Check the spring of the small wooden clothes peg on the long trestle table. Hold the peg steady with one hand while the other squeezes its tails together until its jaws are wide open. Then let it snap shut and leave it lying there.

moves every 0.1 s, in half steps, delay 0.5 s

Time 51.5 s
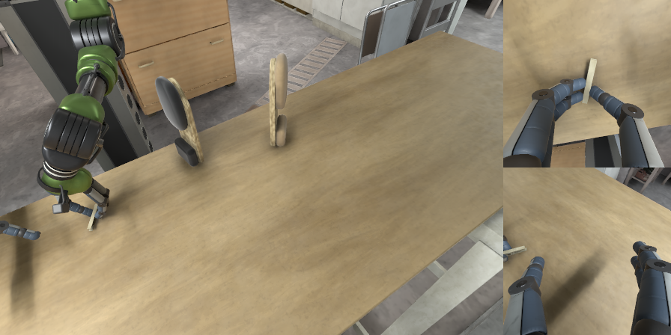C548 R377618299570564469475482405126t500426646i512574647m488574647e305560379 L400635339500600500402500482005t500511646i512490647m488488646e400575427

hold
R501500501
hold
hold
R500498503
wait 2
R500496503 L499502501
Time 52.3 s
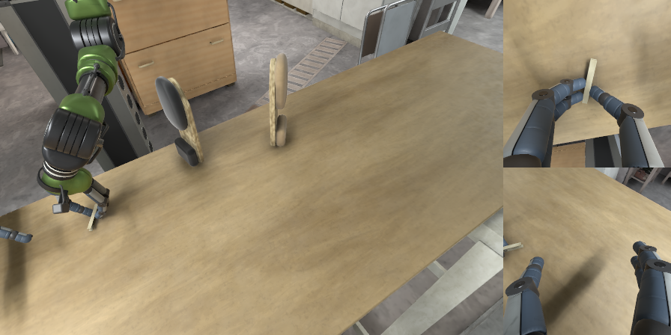C548 R375618298570565469475482405126t500425645i512574647m488574647e305559378 L400635339500600500402500482005t500511646i512490647m488488646e400575427

R500490503e502486493 Le500490494
R500480503e502474493 Le500478494
R499470501e502464493 Le502466493
R499462501e502456493 Le500458492
R499456501e502450493 Le502452490
R500452503e503448494 Le503448489
R499452504e503448494 Le502448487
R499458504e503452494 Le502452487
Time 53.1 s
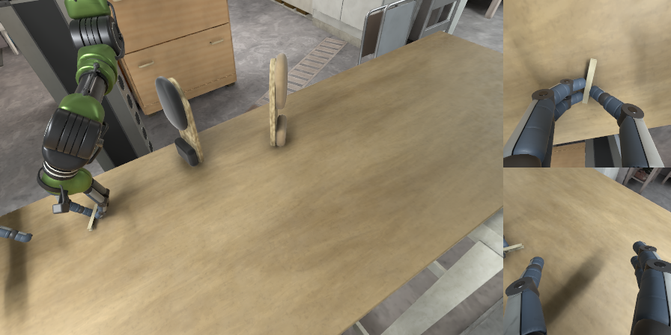C548 R375617298570565469475482405126t500425645i512574647m488574647e305558378 L400635339500600500402500482005t500511645i512490647m488488646e400574427

R497464503e502460493 Le502460487
R499474501e502470493 L500500503
hold
hold
hold
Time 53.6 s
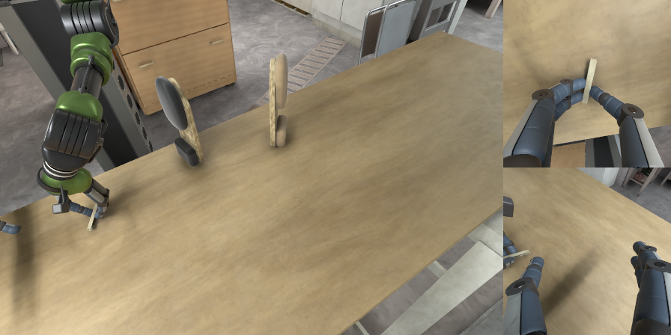C548 R375608298570565469475482405126t500425645i512574647m488574647e305549378 L400635339500600501402500482005t500511645i512490647m488488646e400564426

hold
L507498493499496499500
L514494483499488499500
L529494466499478499500
L540494455499470499500t500498499
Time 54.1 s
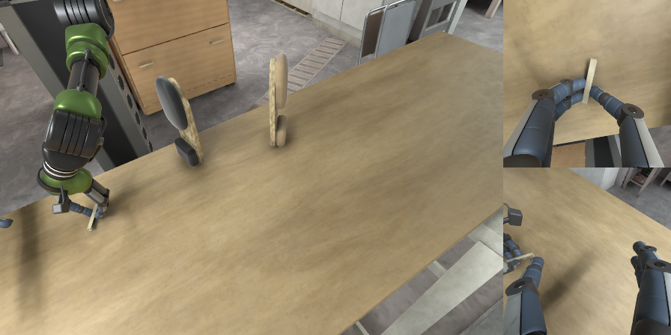C548 R375604298570565469475482405126t500425645i512574647m488574647e305544378 L400635339500600500402500482005t500511645i512490647m488488646e400559425

L556496446499462499500i500502499m500502499
L564496443500456500500
L573496443500452500500m500501500
L577496447500450500500
L581496455499450499500
L584496460499450499500
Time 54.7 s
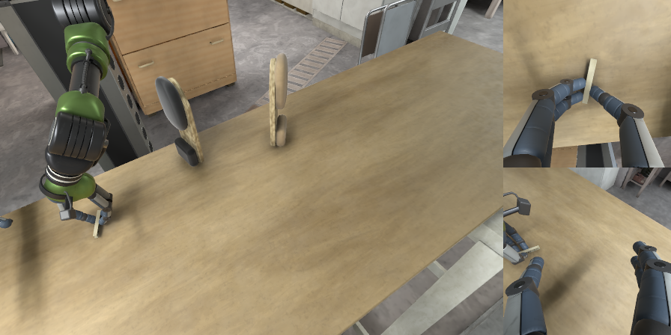C548 R375604298570565469475482405126t500425645i512574647m488574647e305544378 L405635333500600500405500469006t500512646i512490647m488488646e402557422

L588496467499450499500
L594494473499450499500
L603488486499452499500
L612482495499452499500
L622472505499454499500
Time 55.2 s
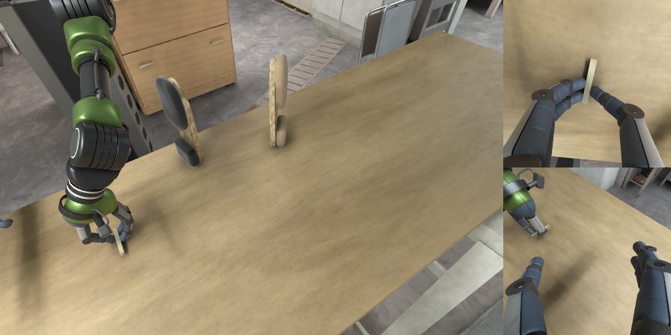C548 R375604298570565469475482405126t500425645i512574647m488574647e305544378 L421635322500600500421500438006t500512645i512490647m488487647e409549411

L629464512499456499500
L631462523499458499500
L631466534500460500500
L628478549500460500500
L625490560500460500500
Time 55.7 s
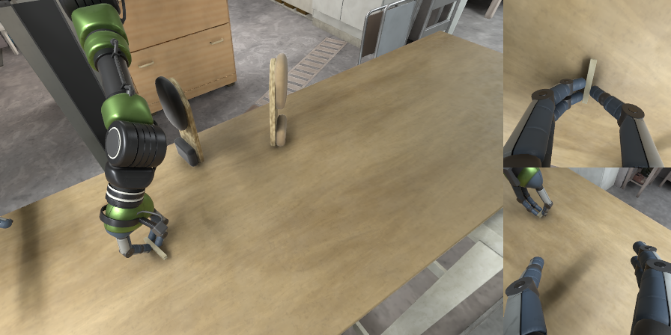C548 R375604298570565469475482405126t500425645i512574647m488574647e305544378 L440634317500600500445500416006t500512645i512490647m488487647e418541404

L618502572499458499500
L609512584499458499500
L596522596501456499500
L581526603501456499500
L558524597501458499500
